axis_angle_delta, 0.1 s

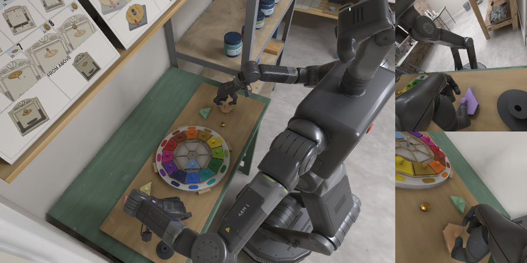R 449 -42 40, 0 0 -100, 74 67 0, 15, tips 18 26 106, 17 68 108, 6 44 74, -10 40 66, -21 39 59. L 229 503 33, 0 0 -100, 59 81 0, 14, tips 17 -27 106, 17 -68 108, 6 -44 74, -10 -40 66, -21 -39 59. Base. Camera -84 637 1051, 43 -39 -82, -73 -68 -6

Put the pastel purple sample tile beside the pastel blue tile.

right thumb: 0.0 0.0 0.0; index: 0.0 0.0 0.0; middle: 0.0 0.0 0.0; ring: 0.0 0.0 0.0; little: 0.0 0.0 -0.1
left position: 0.0 0.0 -1.0; rotation: 0.45 -0.81 0.39 0.1; gripper: 1.5; thumb: 0.0 0.0 0.0; index: 0.0 -0.1 -0.1; middle: 0.0 0.0 0.0; ring: 0.0 0.0 0.0; little: 0.0 0.0 0.0
base: 0.0 0.0 0.0
